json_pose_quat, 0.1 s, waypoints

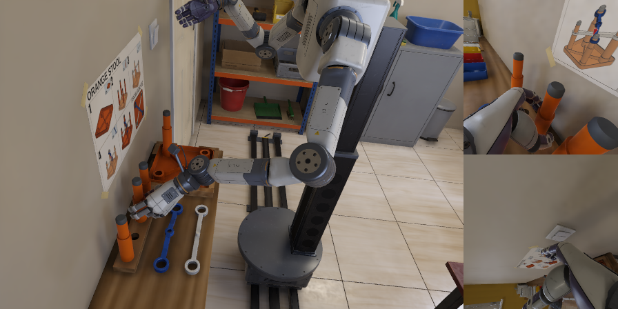R 506 -66 544, -3 99 14, 90 8 -43, 96, tips 15 -12 123, 21 106 124, 4 106 125, -13 107 122, -28 104 102. L 585 421 96, 70 -25 -67, -34 -94 0, 54, tips 15 -12 124, 24 -82 125, 6 -81 125, -10 -40 66, -21 -39 60. Base. Camera 347 1073 839, -2 -78 -62, -99 -5 10
{"right": {"position": [0.506, -0.066, 0.544], "rotation": [0.644, -0.551, -0.356, -0.393], "gripper": 0.096, "thumb": [0.015, -0.012, 0.123], "index": [0.021, 0.106, 0.124], "middle": [0.004, 0.106, 0.125], "ring": [-0.013, 0.107, 0.122], "little": [-0.028, 0.104, 0.102]}, "left": {"position": [0.585, 0.421, 0.096], "rotation": [0.070, 0.900, -0.157, 0.400], "gripper": 0.054, "thumb": [0.015, -0.012, 0.124], "index": [0.024, -0.082, 0.125], "middle": [0.006, -0.081, 0.125], "ring": [-0.010, -0.040, 0.066], "little": [-0.021, -0.039, 0.060]}, "base": [0.000, 0.000, 0.000]}

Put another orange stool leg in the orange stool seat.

{"left": {"position": [0.585, 0.422, 0.096], "gripper": 0.038, "thumb": [0.015, -0.020, 0.124], "index": [0.024, -0.072, 0.125], "middle": [0.006, -0.072, 0.125], "ring": [-0.010, -0.040, 0.065], "little": [-0.021, -0.039, 0.059]}}
